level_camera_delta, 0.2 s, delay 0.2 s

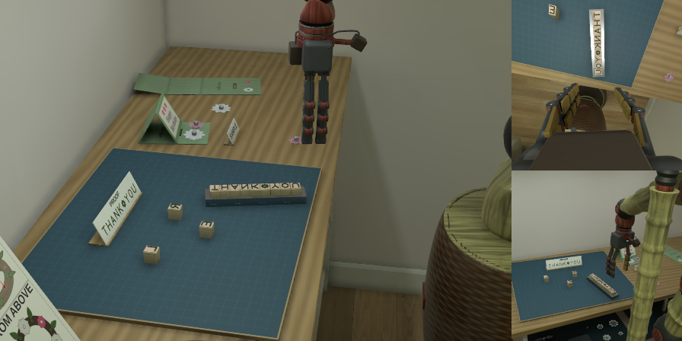R 111 635 1382, -1 100 0, -8 0 100, 75. Base. Camera 811, 0 47 88, 100 -1 0

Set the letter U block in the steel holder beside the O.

done
